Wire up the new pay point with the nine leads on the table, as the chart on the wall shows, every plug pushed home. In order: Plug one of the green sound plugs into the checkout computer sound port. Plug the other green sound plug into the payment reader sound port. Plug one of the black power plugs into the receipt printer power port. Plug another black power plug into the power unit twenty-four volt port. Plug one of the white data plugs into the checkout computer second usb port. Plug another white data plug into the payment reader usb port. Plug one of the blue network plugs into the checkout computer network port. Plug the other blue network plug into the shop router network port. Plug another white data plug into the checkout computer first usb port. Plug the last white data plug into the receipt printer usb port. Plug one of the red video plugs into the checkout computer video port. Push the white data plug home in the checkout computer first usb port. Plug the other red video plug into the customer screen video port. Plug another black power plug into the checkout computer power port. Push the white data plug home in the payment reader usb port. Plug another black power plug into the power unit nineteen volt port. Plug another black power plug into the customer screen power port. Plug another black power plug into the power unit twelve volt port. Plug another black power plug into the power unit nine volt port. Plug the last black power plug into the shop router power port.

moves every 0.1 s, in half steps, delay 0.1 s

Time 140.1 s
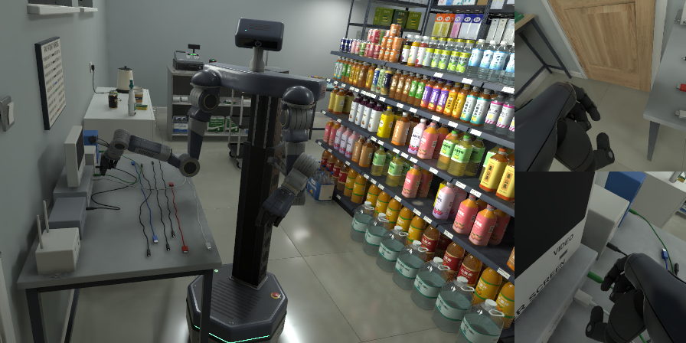C521 R347665626471595487457500590013t517527606i517567608m507544574r490540566l479539560e442649633 L520645510470594515544500590009t518471606i518436608m507457574r490459566l479461559e554649582

R538484485500472500500
R534486477500466500500
R531488473498464499500
R531490473498464499500
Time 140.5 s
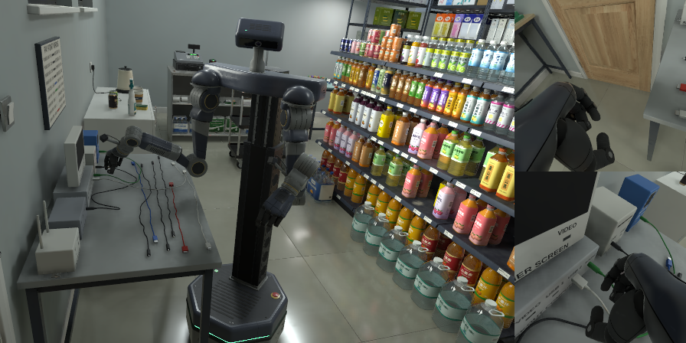C521 R355662621476595480436500577013t517527606i517567608m507544574r490540566l479539560e449650639 L520645510470594515544500590009t518471606i518436608m507457574r490459566l479461559e554649582

R531488473500464500500
R531486473499462502500
R530488472497464500500
R528488471498464499500
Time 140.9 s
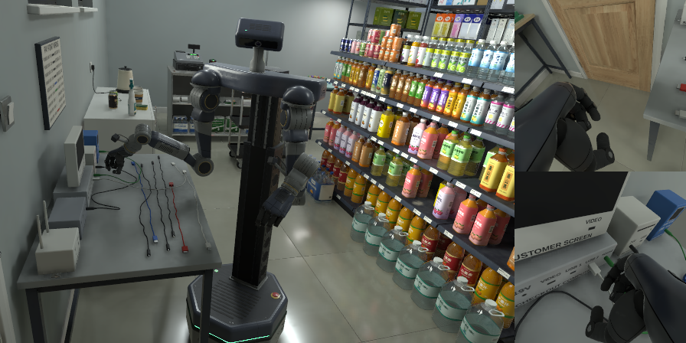C521 R362660614482595474418500557013t517527606i517567608m507544574r490540566l479539560e455651644 L520645510470594515544500590009t518471606i518436608m507457574r490459566l479461559e554649582

R527488470500464500500
R525488469500464500500
R525488469498464499500
R525488469498464499500
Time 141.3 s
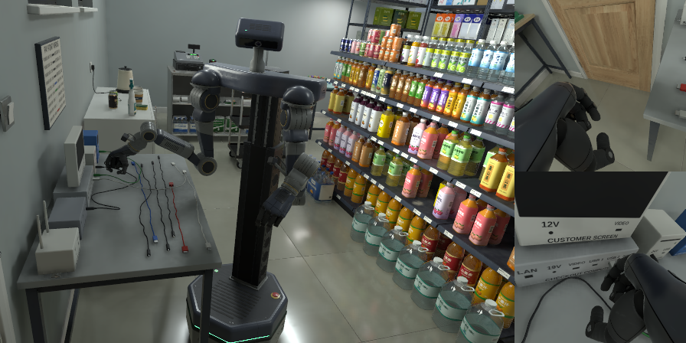C521 R368657607490595470405500532013t517527606i517567607m507544574r490540566l479539560e457650646 L520645510470594515544500590009t518471606i518436608m507457574r490459566l479461559e554649582

R527488470498464499500
R528488468498462499500
R525488469497462500500
R525486469497462500500
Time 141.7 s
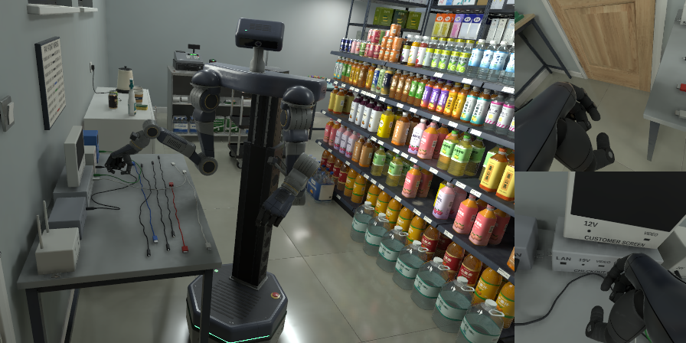C521 R374655599499595467400501504013t517527606i517567607m507544574r490540566l479539560e458650646 L520645510470594515544500590009t518471606i518436608m507457574r490459566l479461559e554649582

R525488469500462500500
R525488469500462500500
R526488467498464499500
R525486469498464499500
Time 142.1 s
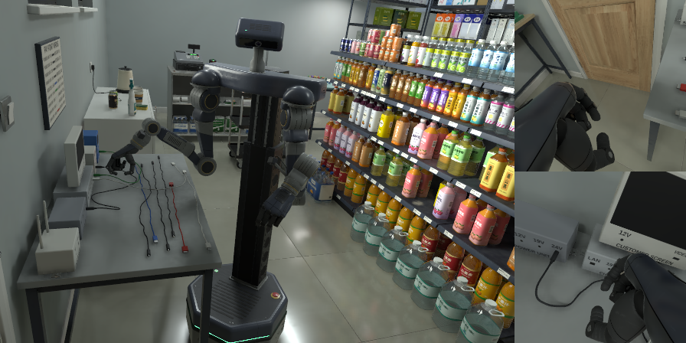C521 R380652592508594468403501476013t517527606i517567608m507544574r490540566l479539560e456651644 L520645510470594515544500590009t518471606i518436608m507457574r490459566l479461559e554649582

R526488467498462499500
R525488469498464499500
R526488467500464500500
R526486467500464500500
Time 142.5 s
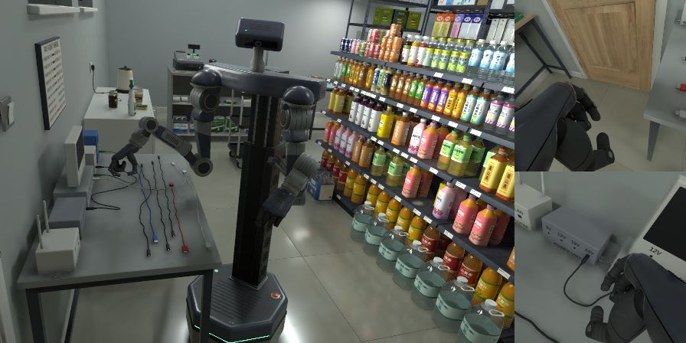C521 R386650584517594472414501450013t517527606i517567608m507544574r490540566l479539560e451650641 L520645510470594515544500590009t518471606i518436608m507457574r490459566l479461559e554649582

R528486468498464499500
R528488468498464499500
R528488468498464499500
R528488468498464499500
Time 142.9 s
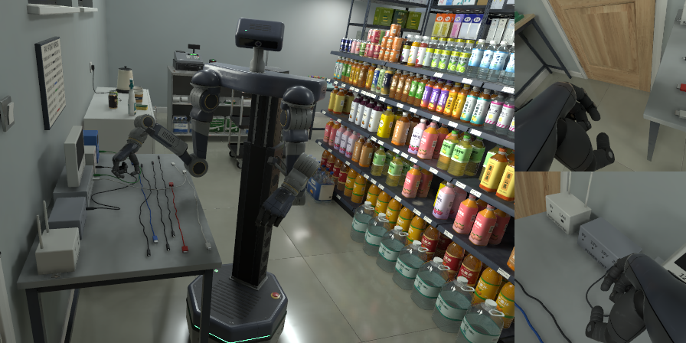C521 R392647577525594477431501428013t517527606i517567607m507544574r490540566l479539560e446650637 L520645510470594515544500590009t518471606i518436608m507457574r490459566l479461559e554649582

R528488468498464499500
R528486468500464500500
R527488470500466500500
R516492482498478499500
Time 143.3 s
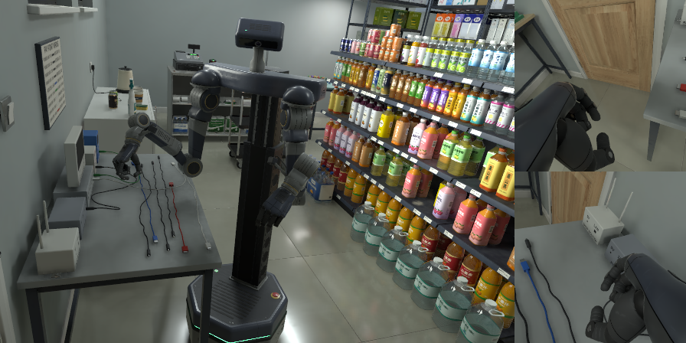C521 R398645570530594485453501412013t517527606i517567608m507544574r490540566l479539560e440649632 L520645510470594515544500590009t518471606i518436608m507457574r490459566l479461559e554649582

R505496496
hold
hold
hold
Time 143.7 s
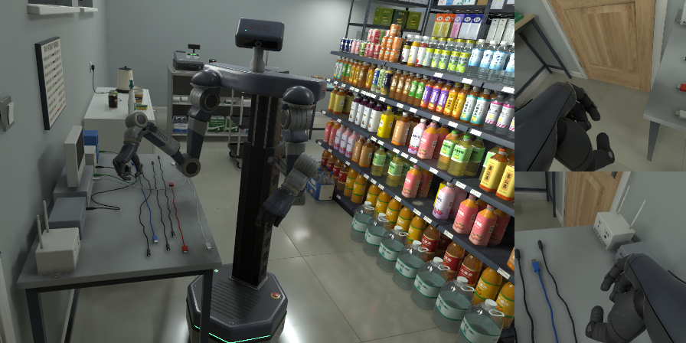C521 R399644570531594485456500410013t517527606i517567607m507544574r490540566l479539560e440648631 L520645510470594515544500590009t518471606i518436608m507457574r490459566l479461559e554649582

hold
B500500499
B499499495
B497498489
B495496482
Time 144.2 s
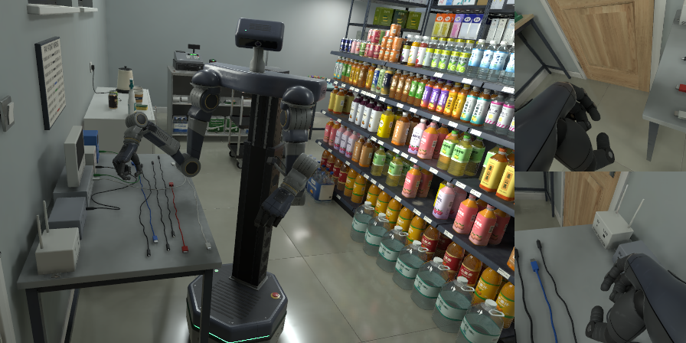C521 R397644572531594485454501411013t517527606i517567607m507544574r490540566l479539560e440648633 L518645510470594516546500589009t518471606i518436608m507457574r490459566l479461559e553649582

B493495477
B491494471
B490493466
B489492460
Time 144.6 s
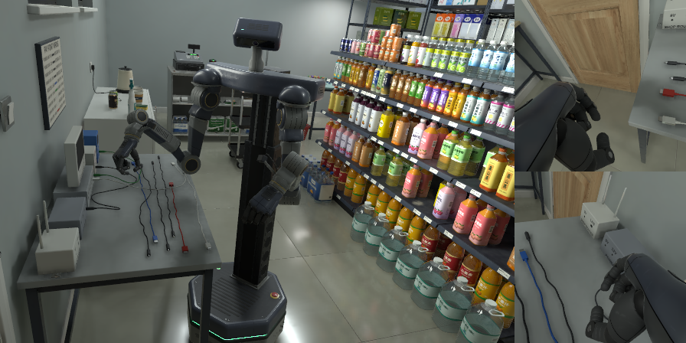C521 R391644586529594482447501415013t517527606i517567608m507544574r490540566l479539560e439648644 L507645515471594518553500585009t518471606i518436608m507457574r490459566l479461559e547649583

B488492455
B486491450
B484489446
B483488442
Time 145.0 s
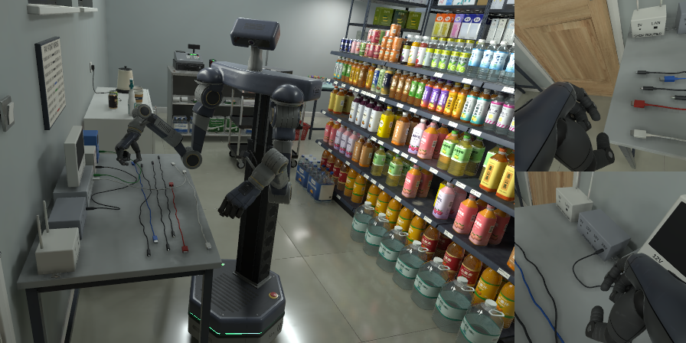C521 R384644611526594478435501424013t517527606i517567608m507544574r490540566l479539560e440648661 L487645524474594522565500576009t518471606i518436608m507457574r490459566l479461559e538649585

B482488437
B481488433
B479487430
B478486427
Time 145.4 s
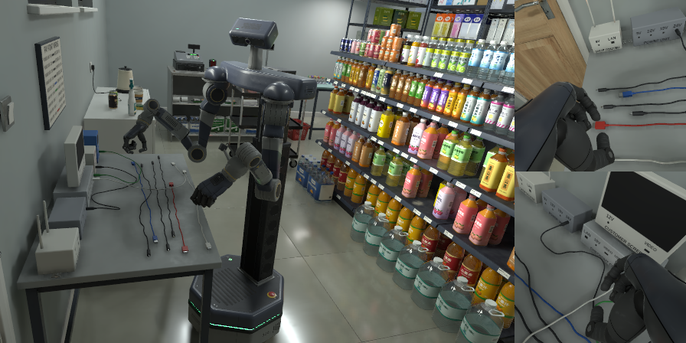C521 R381644647521594473421501439013t517527606i517567607m507544574r490540566l479539560e445648685 L464645541479594527579500561009t518471606i518436608m507457574r490459566l479461559e526649590

B478485424
B478485421
B477485419
B476485418
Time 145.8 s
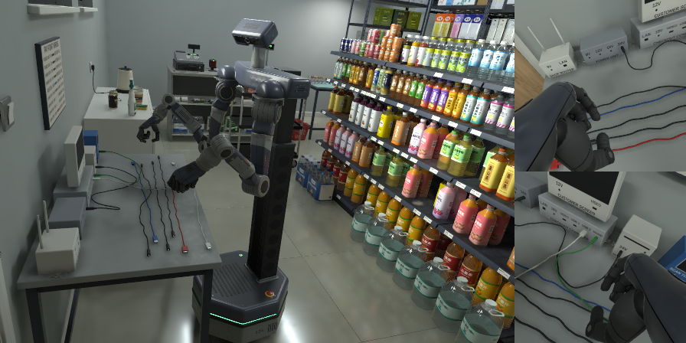C521 R385644690514594469408501460013t517527606i517567607m507544574r490540566l479539560e457648711 L441645566487594531592500540009t518471606i518436608m507457574r490459566l479461559e513649599

R503498500 B475485417
B475484416
B475484415
B475484415
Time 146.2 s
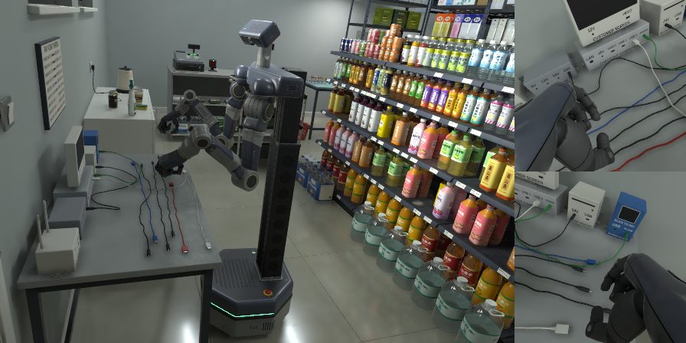C521 R402644732506594466401500485013t517527606i517567607m507544574r490540566l479539560e477648734 L424645599495594533599500515009t518471606i518436608m507457574r490459566l479461559e502649613

B476485416
R504498498502500501500 B476485417
R502498497 B476485418
B476485420
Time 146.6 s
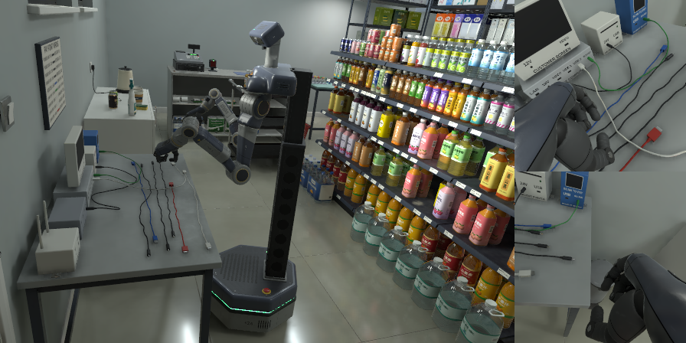C521 R429644769497594466401500510013t517527606i517567608m507544574r490540566l479539560e502648752 L416645634504594534599500490009t518471606i518436608m507457574r490459566l479461559e495649628

B477485422
B478486424
B479487427
B480487431
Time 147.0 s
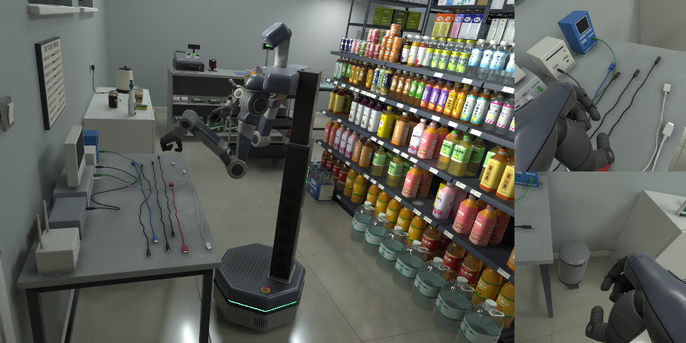C521 R461644796489594468406500533013t517527606i517567607m507544574r490540566l479539560e527648762 L417645667511594532594500467009t518471606i518436608m507457574r490459566l479461559e492649643

B481487434
B482488438
B484489442
B485490447
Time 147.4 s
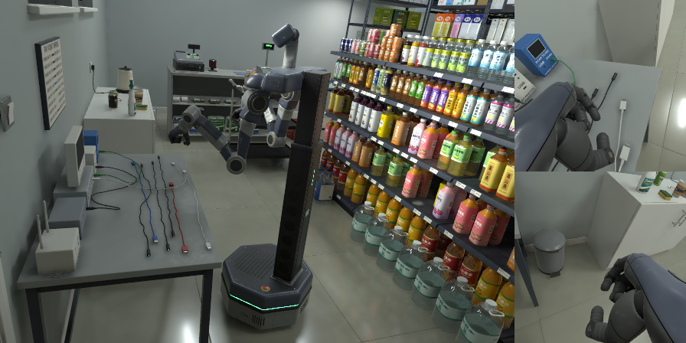C521 R491644811483594470414500550013t517527606i517567607m507544574r490540566l479539560e550648766 L424645694517594529586500450009t518471606i518436608m507457574r490459566l479461559e493649656

B486490451
B487491456
B489493462
B491494467
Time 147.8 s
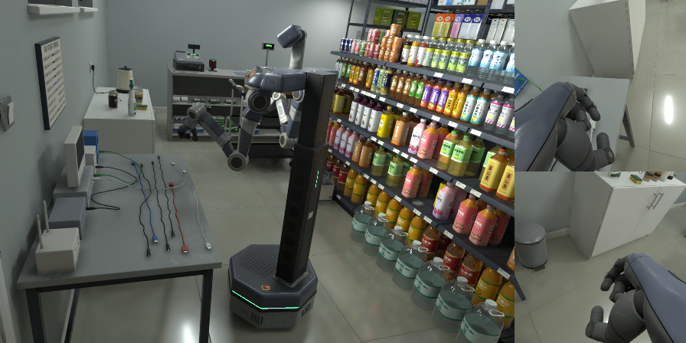C521 R514644819479594473421500562013t517527606i517567608m507544574r490540566l479539560e566648766 L432645712521594526579500438009t518471606i518436608m507457574r490459566l479461559e494649664

B493494473
B494495478
B495497484
B497498490
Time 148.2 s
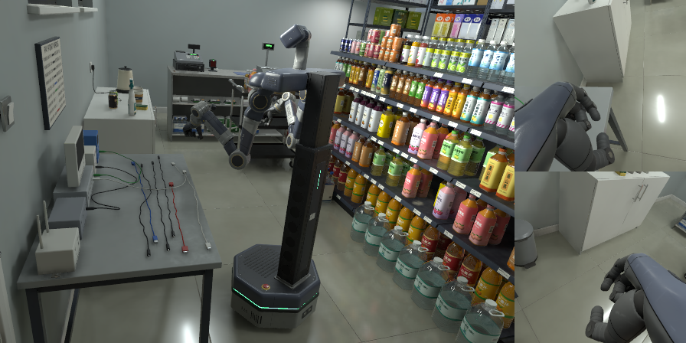C521 R526644822477594475426500567013t517527606i517567608m507544574r490540566l479539560e575648765 L436645721523594525574500433009t518471606i518436608m507457574r490459566l479461559e496649669

hold
hold
hold
hold
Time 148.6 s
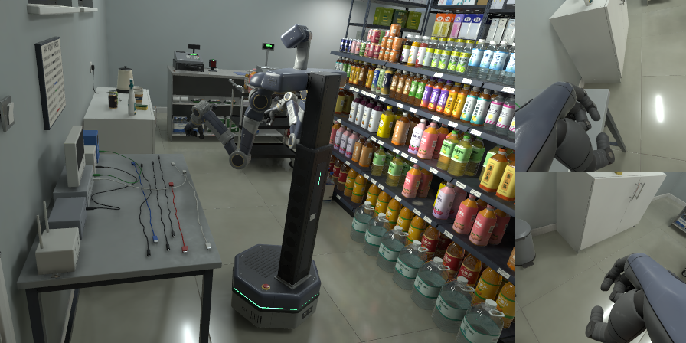C521 R527644822477594475426500568013t517527606i517567607m507544574r490540566l479539560e575648765 L436645721523594525574500432009t518471606i518436608m507457574r490459566l479461559e496649669

hold
L491512491500484500500t499504500i499496500
L481526486500468500500
L477530484502464501500
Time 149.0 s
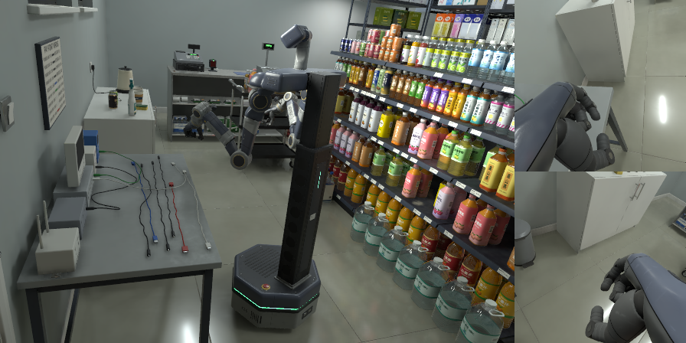C521 R527644822477594475426500568013t517527606i517567608m507544574r490540566l479539560e575648765 L434648720520594527581500442013t517473606i517433608m507457574r490459566l479461559e500649669

L477528484502464501500i500499500
L476528482500462500500
L476530485500462500500
L476530485500464500500
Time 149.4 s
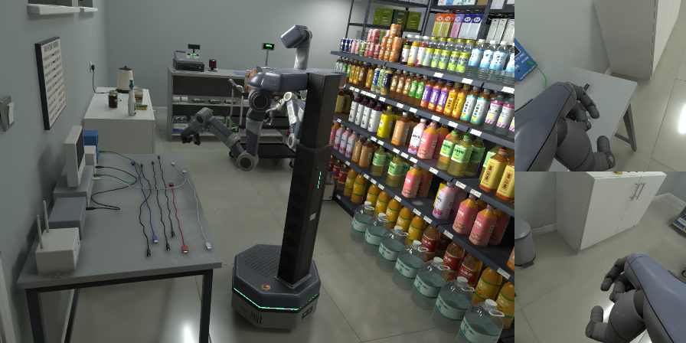C521 R527644822477594475426500568013t517527606i517567607m507544574r490540566l479539560e575648765 L428654717512594533594500467015t517474606i517432608m507457574r490459566l479461559e507650670

L477530484502464501500
L477530484502464501500
L478530486500464500500
L478530486499462502500
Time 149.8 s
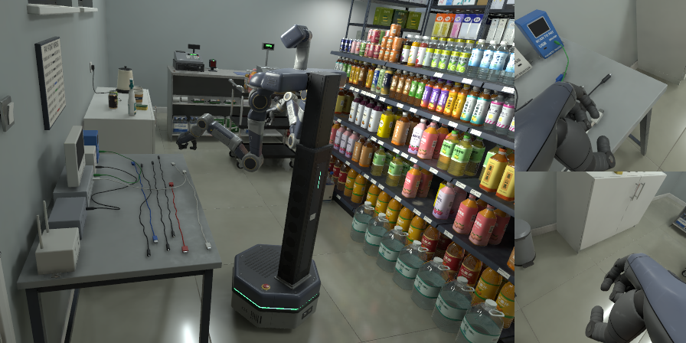C521 R527644822477594475426500568013t517527606i517567607m507544574r490540566l479539560e575648765 L422661714502594535600500493015t517474606i517432608m507457574r490459566l479461559e512651670

L477530484499462502500
L477530484500464500500
L476528485502464501500
L476528485502464501500
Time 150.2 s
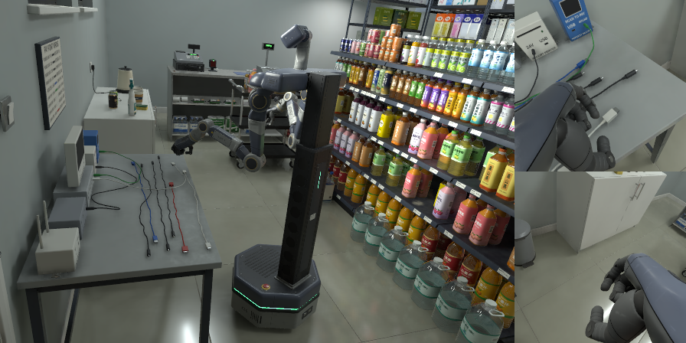C521 R527644822477594475426500568013t517527606i517567607m507544574r490540566l479539560e575648765 L417668711492593535598500521015t517474606i517432608m507457574r490459566l479461559e514651670

L476530485500462500500
L478530486500462500500
L479526488502466501500
L487516491500478500500
